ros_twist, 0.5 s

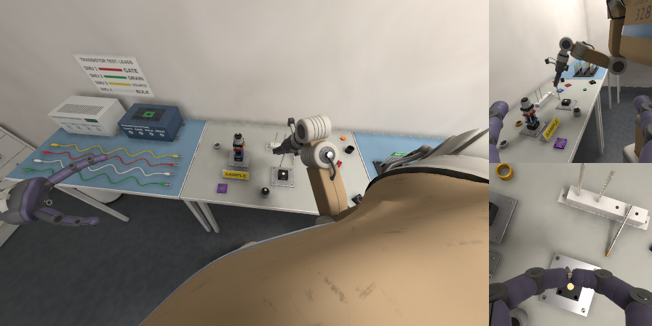R 357 -386 134, 39 -15 -91, -35 -94 0, 0, tips 0 -10 130, 0 7 131. L 375 160 332, -23 -97 -7, -96 24 -12, 126, tips 0 75 146, 0 -74 147. Base. Camera 78 -35 646, 50 -29 -81, -50 -87 0

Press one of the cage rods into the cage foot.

right_twist: {linear: {x: 0.000, y: 0.002, z: -0.001}, angular: {x: 0.00, y: 0.00, z: 0.00}}
right_gripper: {position: 0.000}
right_thumb: {thumb_x: 0.000, thumb_y: -0.017, thumb_z: 0.012}
right_index: {index_x: 0.000, index_y: 0.022, index_z: 0.020}
left_twist: {linear: {x: 0.001, y: -0.001, z: 0.000}, angular: {x: 0.00, y: 0.00, z: 0.00}}
left_gripper: {position: 0.126}
left_thumb: {thumb_x: 0.000, thumb_y: 0.000, thumb_z: 0.000}
left_index: {index_x: 0.000, index_y: 0.000, index_z: 0.000}
cmd_vel: {linear: {x: 0.000, y: 0.000}, angular: {z: 0.000}}
